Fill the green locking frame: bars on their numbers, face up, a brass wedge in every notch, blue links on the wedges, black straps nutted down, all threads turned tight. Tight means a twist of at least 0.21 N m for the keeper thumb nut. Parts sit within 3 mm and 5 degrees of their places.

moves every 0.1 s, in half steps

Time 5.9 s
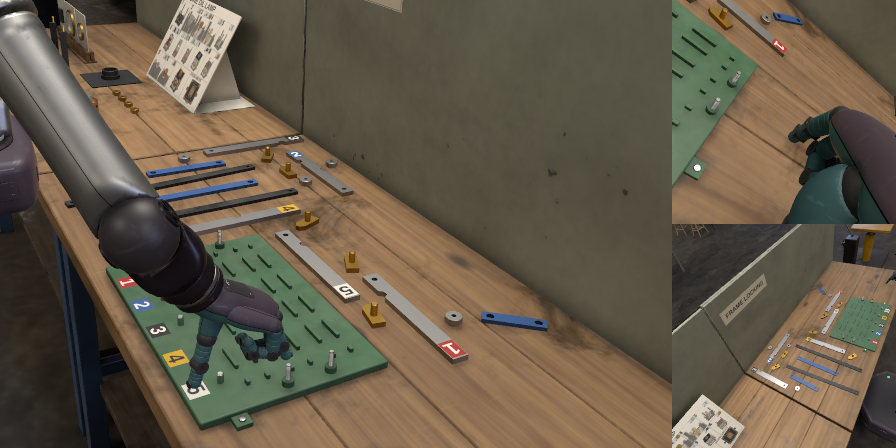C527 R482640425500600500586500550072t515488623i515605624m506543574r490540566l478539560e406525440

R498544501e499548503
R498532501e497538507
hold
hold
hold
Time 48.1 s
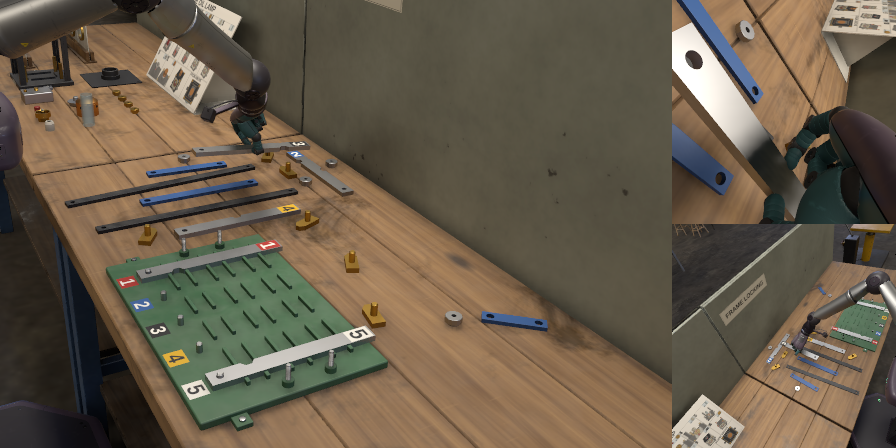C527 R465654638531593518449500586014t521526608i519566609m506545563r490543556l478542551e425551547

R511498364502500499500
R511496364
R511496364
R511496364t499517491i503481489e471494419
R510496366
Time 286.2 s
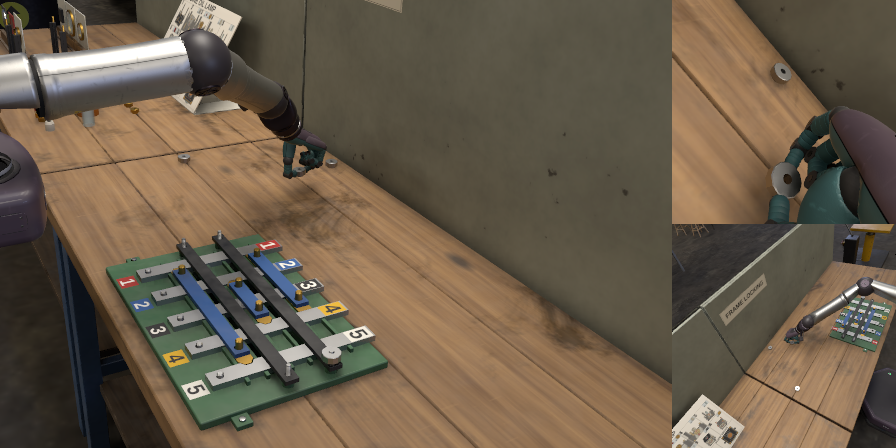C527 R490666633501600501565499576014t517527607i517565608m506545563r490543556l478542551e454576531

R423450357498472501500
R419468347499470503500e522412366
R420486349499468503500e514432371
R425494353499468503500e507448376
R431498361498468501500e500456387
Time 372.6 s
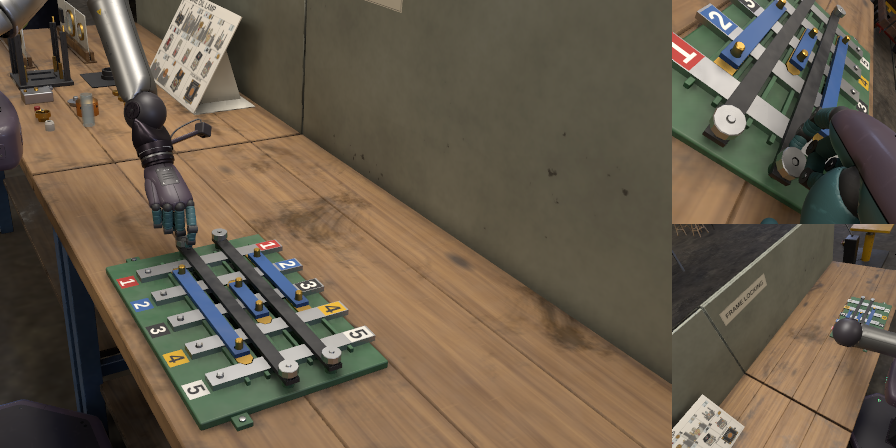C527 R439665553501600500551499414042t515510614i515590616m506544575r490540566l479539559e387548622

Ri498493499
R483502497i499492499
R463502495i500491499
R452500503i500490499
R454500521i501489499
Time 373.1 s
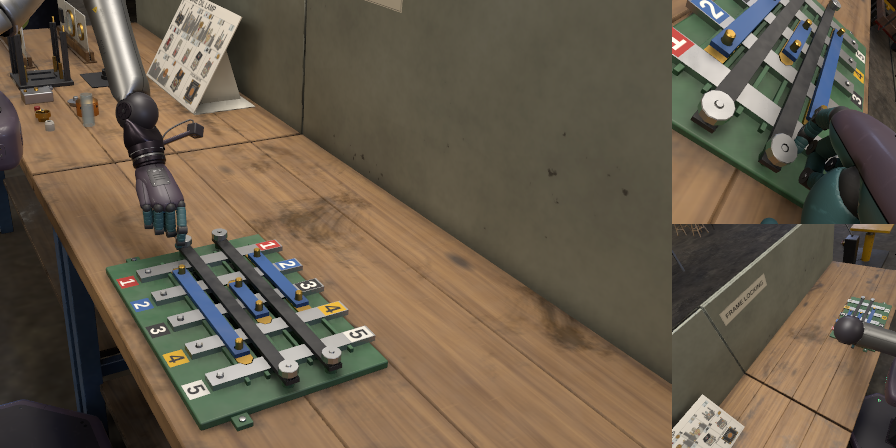C527 R434666553500600500550500414041t515510614i514587615m506544575r490540566l479539559e387546621

R476500540i501488499
R501500549
R527500542
R547500529
R553502504i500501501
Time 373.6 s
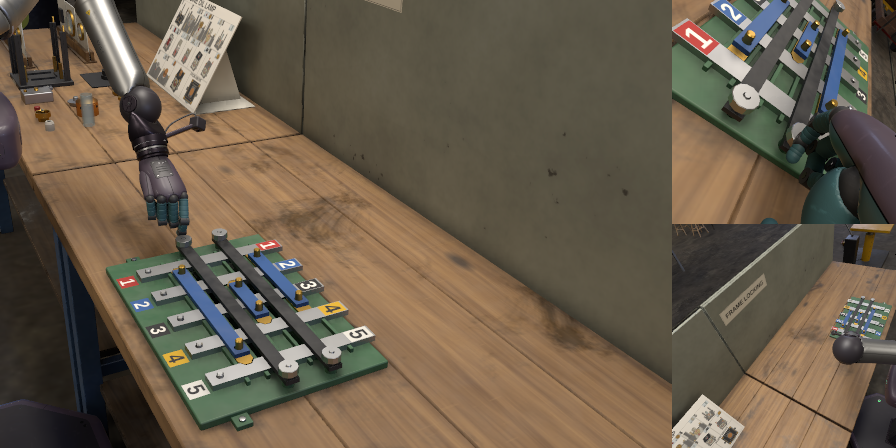C527 R436665561501600499550499414035t515510614i515576614m506544575r490540566l479539559e376553631

R545504480i500503501
R522504461i500505501
R497502452i499506501
R472502454i499508501
R450500464i497509501
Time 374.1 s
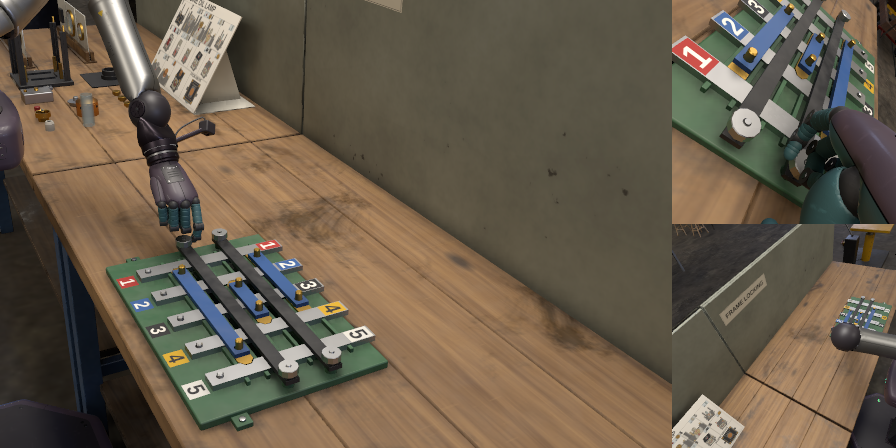C527 R440666556501600500552499415037t515510614i519581615m506544575r490540566l479539559e385550625

R437502481i496509501
R436502504i494501500
R467502534i497491500
R497502547i499491500
R527500542i500492500
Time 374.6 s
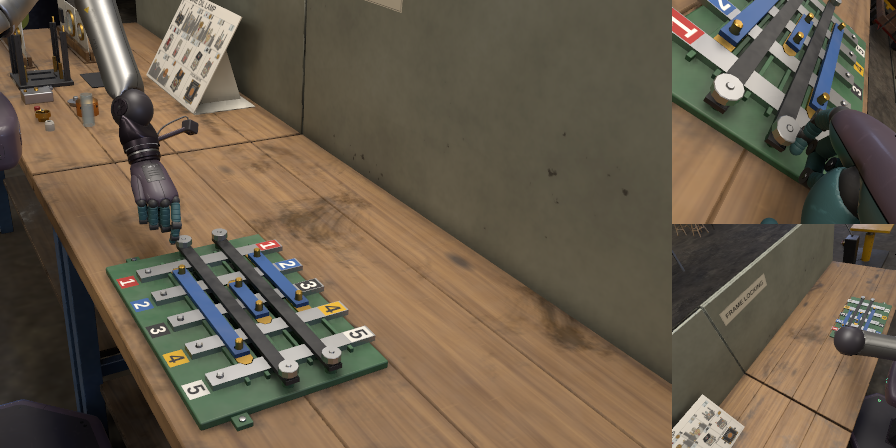C527 R432666557500600500550500414040t515510614i514587615m506544575r490540566l479539559e380549627

R547500529i500494499
R557500506i500496499e512528507
R547502481e542506484
R524502460i500502500e556482465
R498502449i499505501e563458449
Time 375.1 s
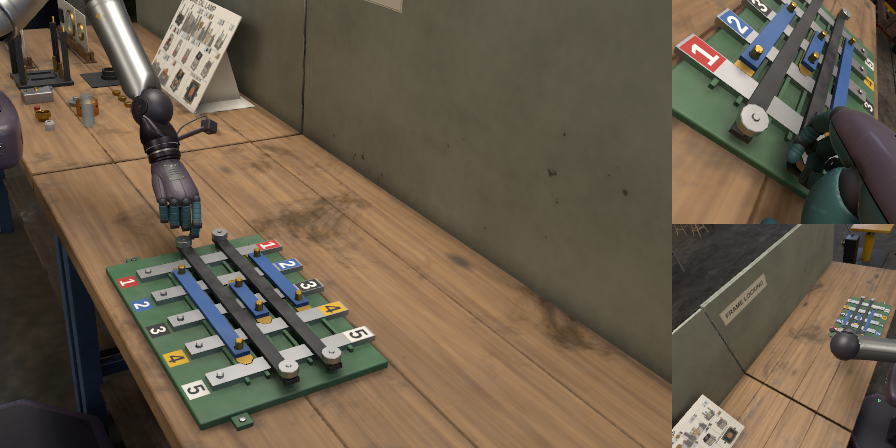C527 R441666558501600499551499414035t515510614i516576614m506544575r490540566l479539559e381554629

R471502452i499507501e551450447
R449500462i498509501
R436502482i497509501
R435504502i494502500
R465502535i496492500
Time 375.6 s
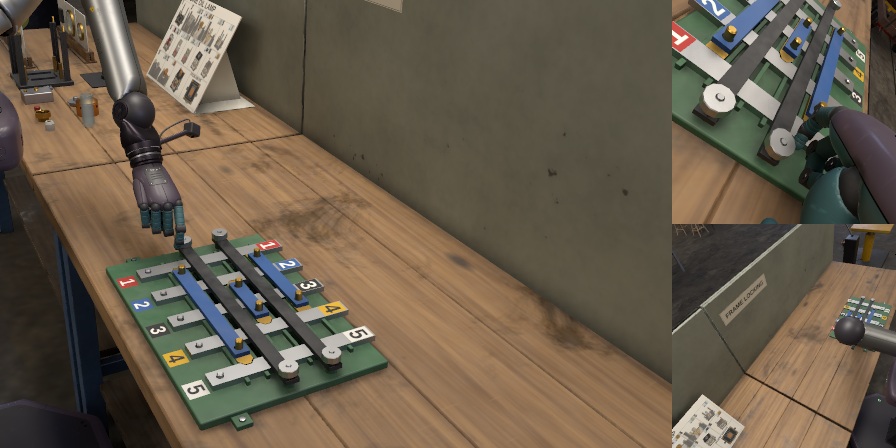C527 R432666554500600500551500414043t515510614i514591615m506544575r490540566l479539559e386546622

R497502547i498491500
R527500542i500492500e445556555
R549500530i500492500e473550535
R560502511i500494500e508530512
R548506483e544504483
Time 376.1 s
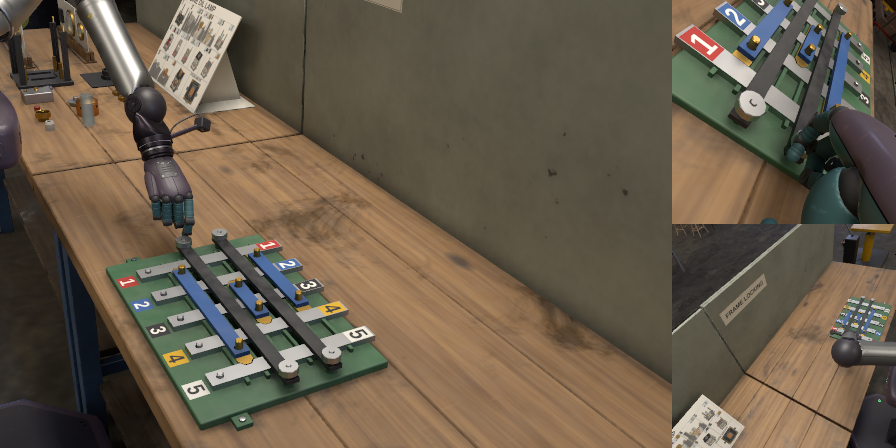C527 R438666561501600499550499414036t515510614i515578615m506544575r490540566l479539559e376556632

R524504460i499503501e561476462
R498502449t500501499i499504499e566454447
R485502445t501506493i501502493e566450440
R490504444t501507493i500502493e564458441
R495504441t500503499i497508500
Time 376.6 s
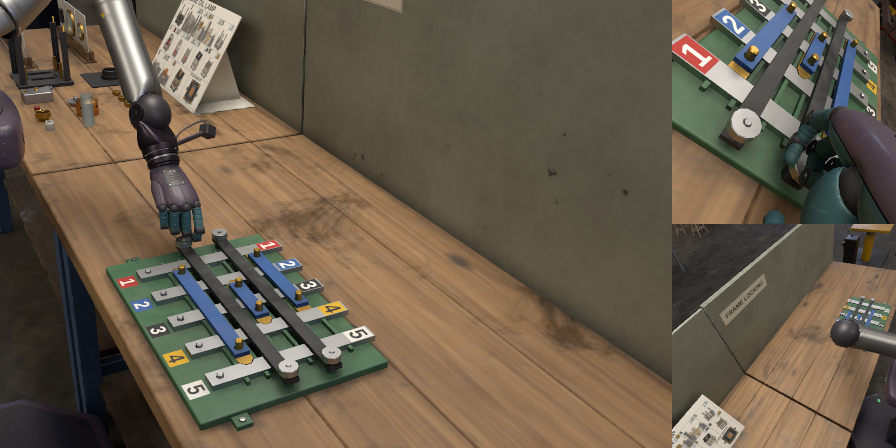C527 R442667555501600500553500415026t516516608i520569607m506544575r490540566l479539559e388549623

R498502442t501508497i498501499m501500498r500500499l500500499
R493500449t501511497i498498499m501500497r500500497l500500498
R489502462t501513495i498495497l501500497
Rt500500499i499501500m500500501r500500501l500500501
hold
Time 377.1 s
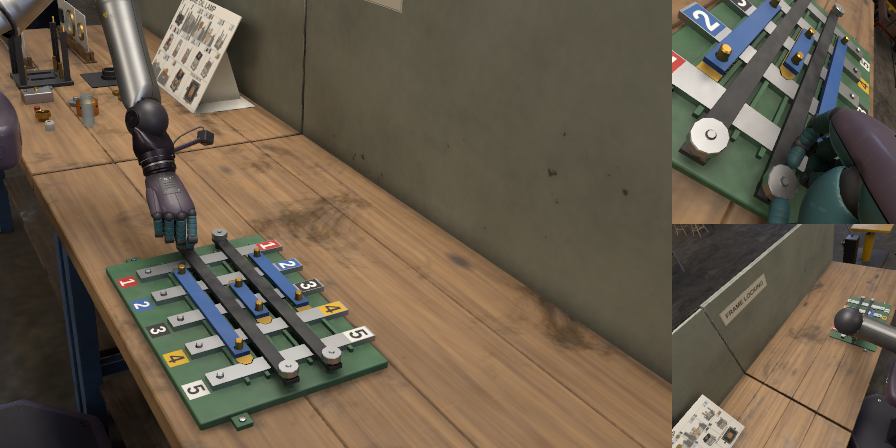C527 R441667547500600500551500414018t517524606i517569606m506544573r490540564l479539558e395546615

Rt500496501l500500502
Rl500500501
R499500498t500499500
hold
hold
hold
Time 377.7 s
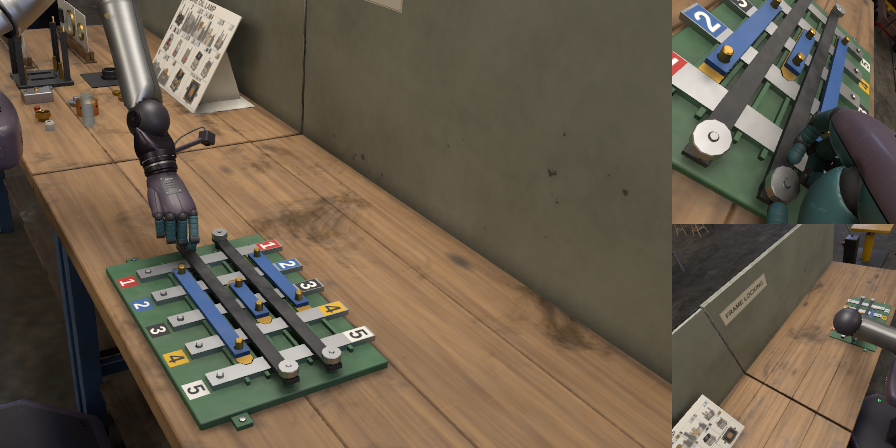C527 R441667547500600500551500414022t517521606i517572607m506544574r490540566l479539560e395546615

R499500498
Rt501505500i501495500
R497502499
hold
Rt499498500i500495500
Ri500495500
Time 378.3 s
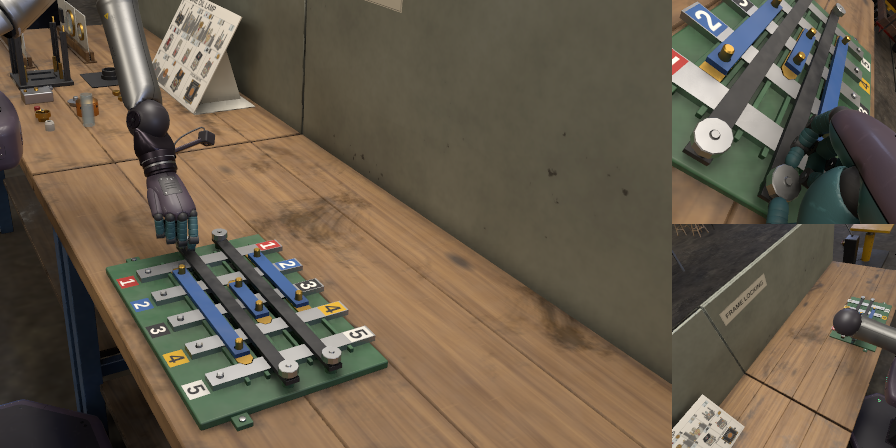C527 R441667547500600500551500414017t517524606i517567608m506544574r490540566l479539560e395547616

Rt500501499i500497499
Rt501510497i502492495m500500498r500500498l500501498
Rt502517495i503486492m500500497r500500497l501500497
R499498498500502500500t501517494i503485491m500500497l501501497
R499500498500512500500t501518493i503482491m500500497r500500497l501501497
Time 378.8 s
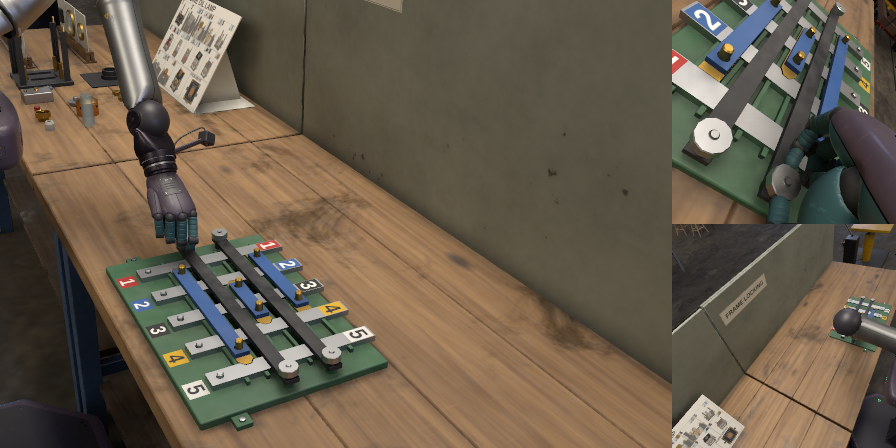C527 R441667547500600500550500413014t517526606i518566607m506544571r490540563l479539557e395547616

R499500498500524500500m500500497r500500497e456578572
R498500497500534500500t502518493m500500497l500500498
R498500497500540500500m500500497r500500497l500500498
R498500497500542500500
R496500498500540500500t505517492m500500497r500501497l500501498
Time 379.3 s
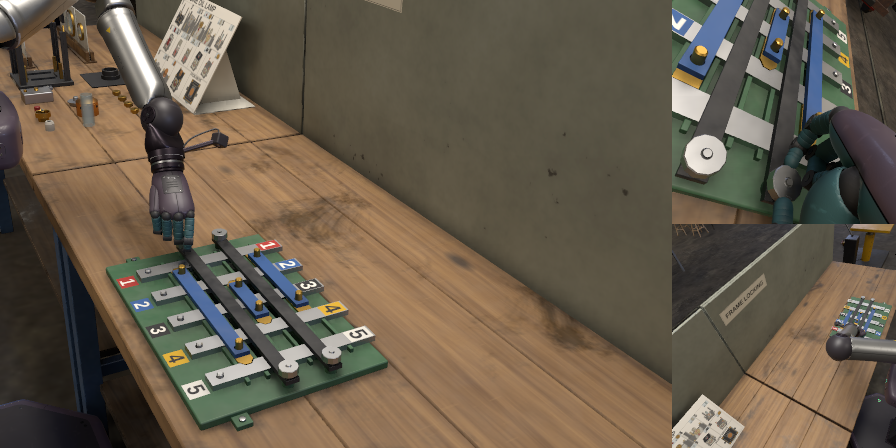C527 R441667548500600500528500404013t513526607i518566608m506544567r491540559l479540553e387564629

R496500498499534498500
R496500498500526500500m500500497l500501498
R496500498500520500500t507517492m500501498r499501498
R498500497500516500500
R498500497500514500500
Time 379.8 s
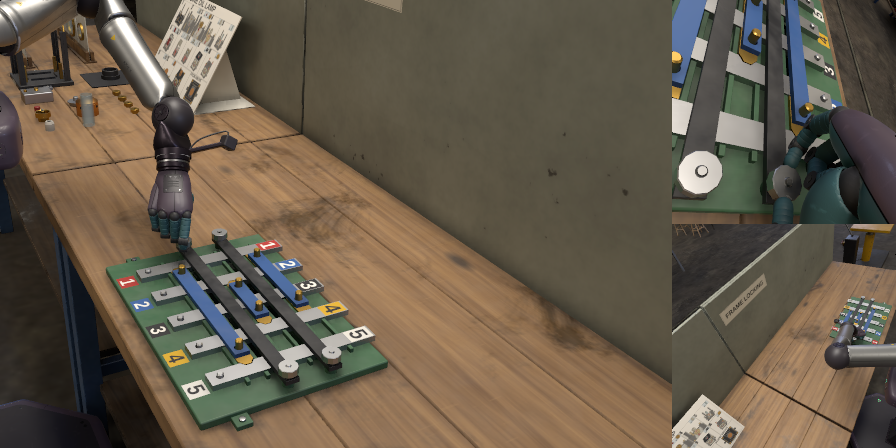C527 R441667548500600500512500401014t513527607i519566608m506545563r490542556l478541551e384572633

R498500497500514500500
R498500497500516500500
R498500497500516500500
R499500498500496500500
hold
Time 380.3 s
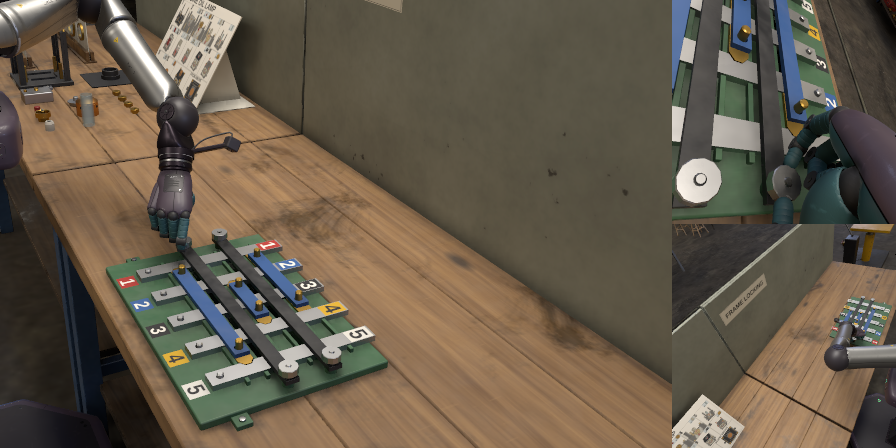C527 R441667548500600499507499400014t514527607i519566608m506545563r490542556l478541551e384575633

Rt508518492m500500499r500501499
hold
hold
R501500497502514499500
R499500496502526499500
R498500497500538500500
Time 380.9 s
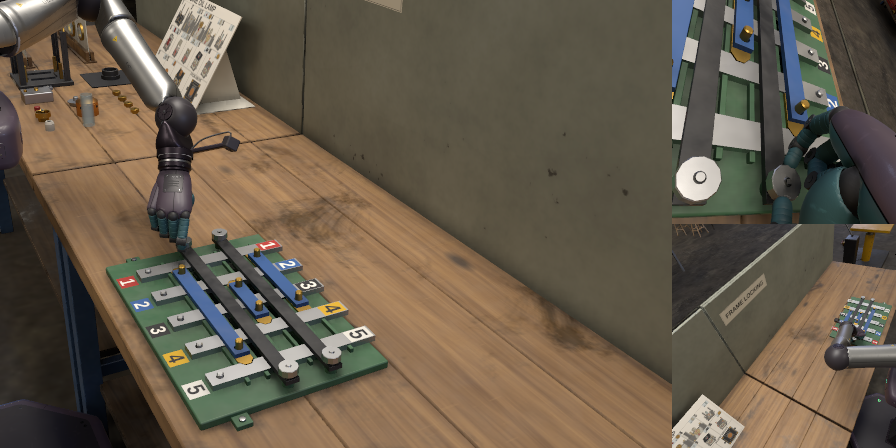C527 R441667548500600500505500400014t514527607i519566608m506545562r490543556l478541551e384574633

R498500497500540500500
R498500497501534502500
R498500497501526502500t509518491i502482491
R498500497501518502500
R498500497500516500500
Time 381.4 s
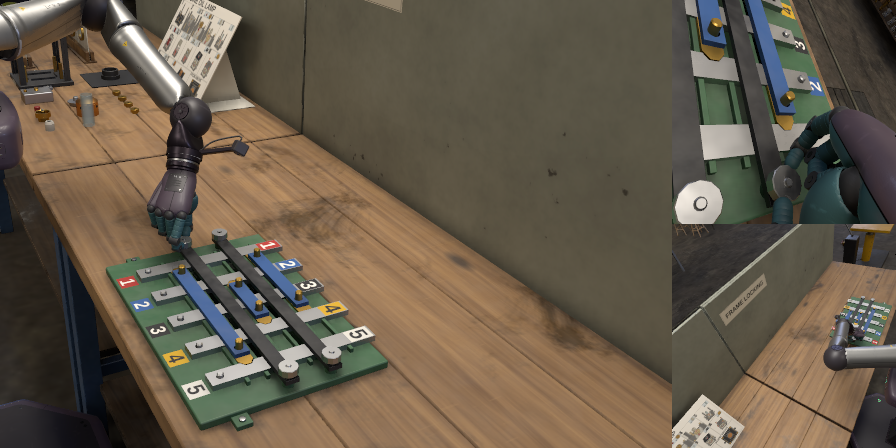C527 R441667548500600500484500401014t514526607i517565608m506545562r490543556l478541551e386578632

R501500497500516500500
R501500497500514500500
hold
R501500497502506499500
hold
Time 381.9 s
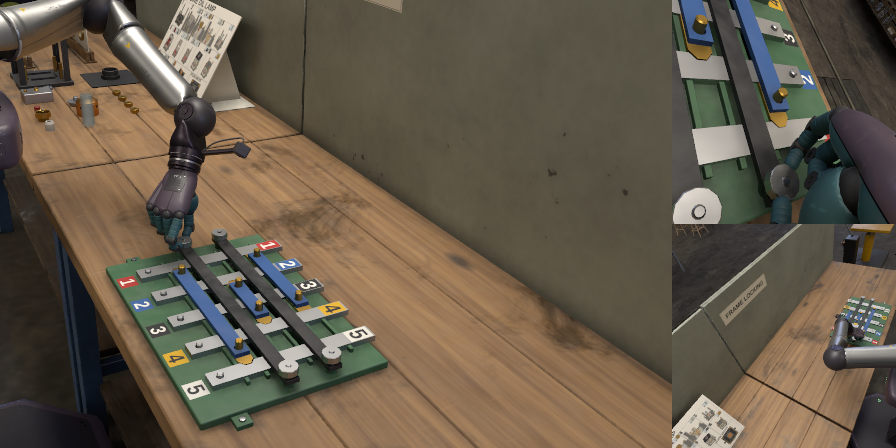C527 R440667548500600500477500403014t515526607i517565608m506545562r490543556l478541551e387579632

hold
Rt507514494i503487494
Rt503505498i501495498
Rt500499500i500501500
R502500496500502500500t499497500i499503500
R502500496t499495501i498504500
Ri499503500
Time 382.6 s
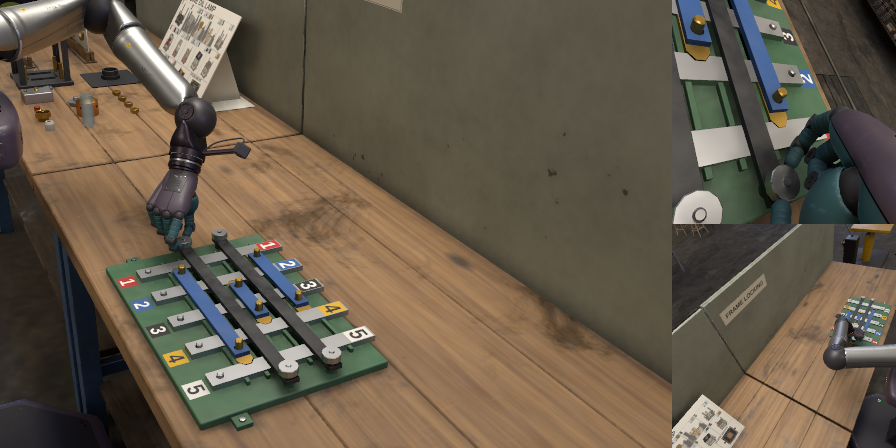C527 R441667548500600500476500403018t514524607i517568608m506545562r490543556l478541551e387579632

Rt500497500
Rt502500499i500502500m500499504r500500503l500500502
Rt502501499m500499506r500499503l500499503
Rt502502499m500501507r500498507l501498506
Rm500500506r500499504l501498505
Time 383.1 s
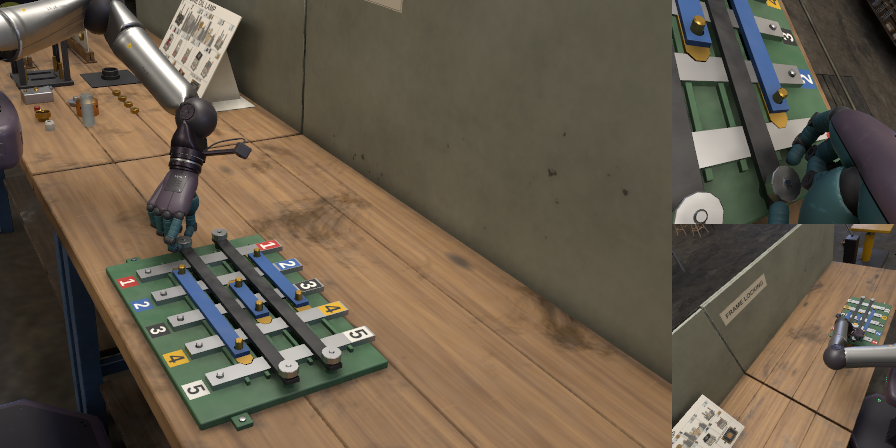C527 R441667548500600500475500403020t515522607i517571608m506544568r490541559l478540554e387579632

Rt501501500m500500506l500500503
Rt501500500r500500502l500500502
Rr500500502l500500502
hold
R499494498r500500502
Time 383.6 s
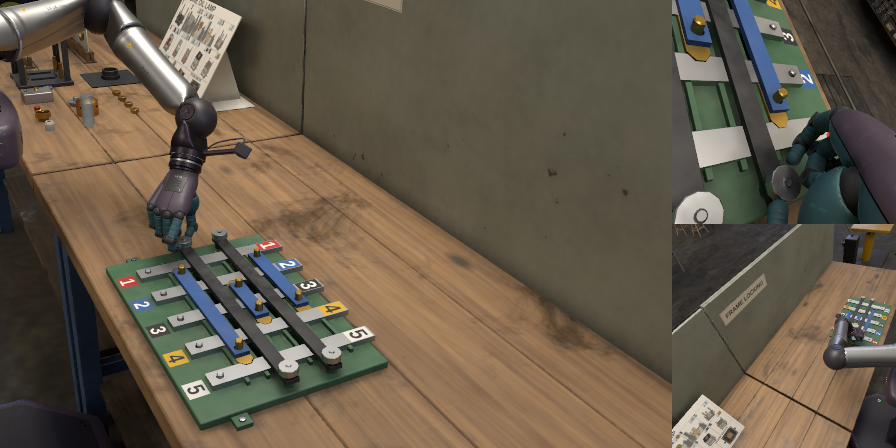C527 R441667548500600500475500403020t517523606i517571608m506544574r490541564l478539559e387579632

R499484498
R499466498e492488503
R499446498r500499501e489476502
R499440498e486472504
R498446497
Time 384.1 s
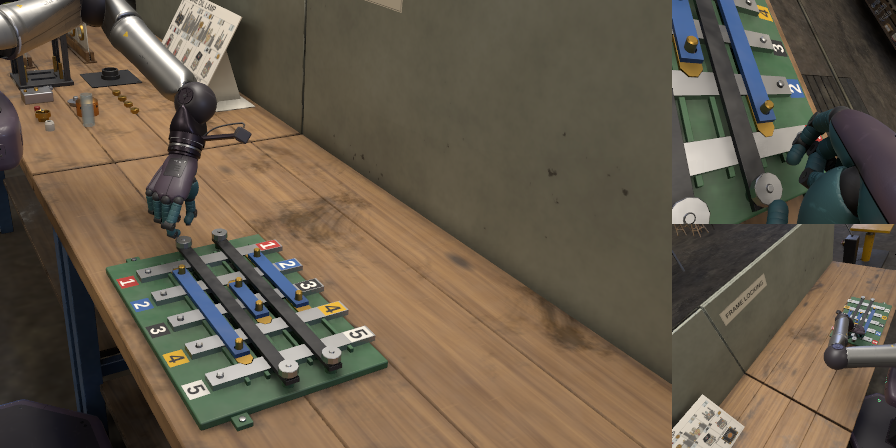C527 R441659548500600500475500403020t517523606i517571608m506544574r490540566l478539559e386576632

R499464496
R499482498
hold
R499498498
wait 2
B500497500
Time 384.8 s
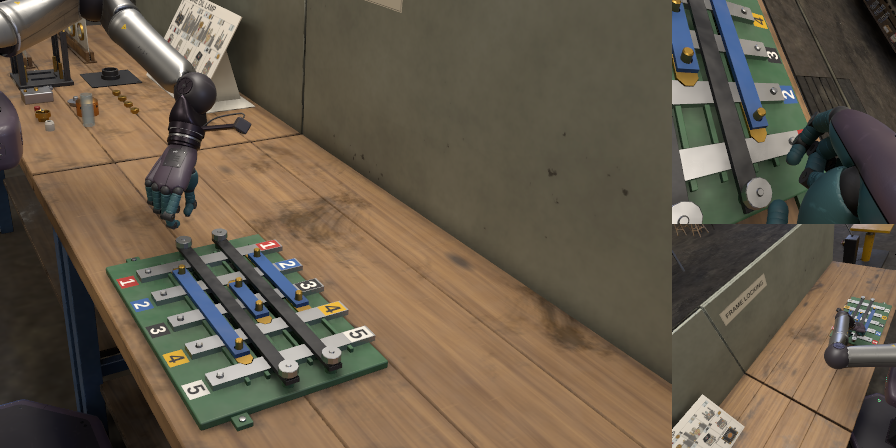C527 R441656548500600500475500403020t517523606i517571608m506544574r490540566l478539559e385573632

B499489500
B499477500
B498465500
B497454501
B496445501
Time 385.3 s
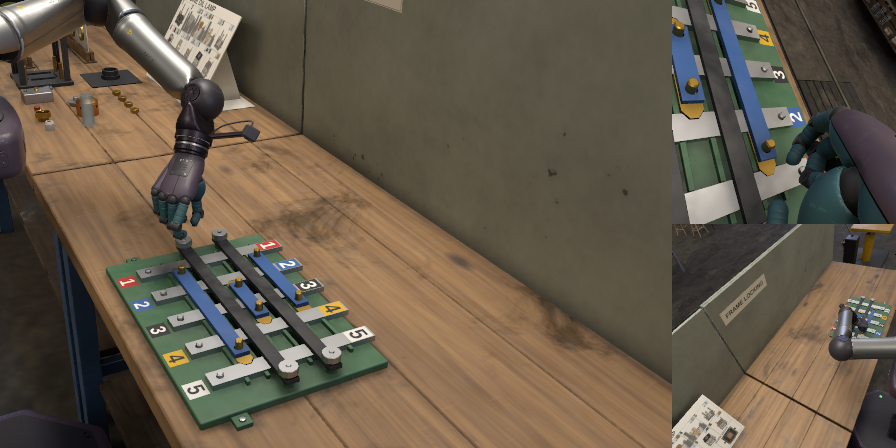C527 R446656536500600500476500403020t517523606i517571608m506544574r490540566l478539559e391573621

B496437501
B496433500
B496431501
B496431501
B496434501
